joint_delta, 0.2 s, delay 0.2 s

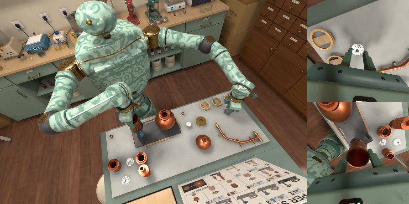R joints 101 25 -78 107 -130 128 -27, 434 -77 219, 0 -1 -100, 89 -45 0, 59. L joints 93 49 -101 58 -111 89 -149, 580 446 44, 1 1 -100, 75 -66 0, 32. Torso joints 310. Base. Camera 779 -60 804, -54 16 -83, 47 88 -13

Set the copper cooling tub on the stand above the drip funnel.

R500499500499500500499515 L500501500501500501500474
